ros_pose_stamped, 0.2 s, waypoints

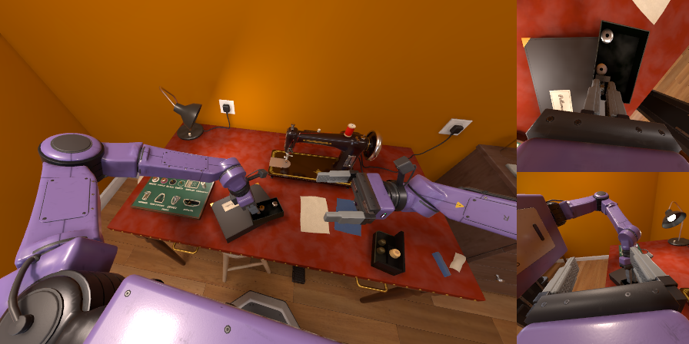R 382 -72 332, -21 97 -7, 98 22 1, 94. L 441 123 73, 3 -32 -95, -84 -52 14, 14. Base. Camera 124 20 694, 61 16 -78, 26 -97 0
right_pose: {position: {x: 0.3818, y: -0.0719, z: 0.3322}, orientation: {x: -0.456, y: -0.572, z: -0.429, w: 0.530}}
right_gripper: {position: 0.0940}
left_pose: {position: {x: 0.4410, y: 0.1226, z: 0.0725}, orientation: {x: 0.868, y: -0.469, z: 0.091, w: 0.133}}
left_gripper: {position: 0.0145}
base: {forward: 0.0000, left: 0.0000, turn_left: 0.000}

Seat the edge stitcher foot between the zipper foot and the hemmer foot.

right_pose: {position: {x: 0.3819, y: -0.0718, z: 0.3321}, orientation: {x: -0.456, y: -0.572, z: -0.429, w: 0.530}}
left_pose: {position: {x: 0.4412, y: 0.1200, z: 0.0665}, orientation: {x: 0.868, y: -0.469, z: 0.092, w: 0.133}}
base: {forward: 0.0001, left: 0.0000, turn_left: 0.000}
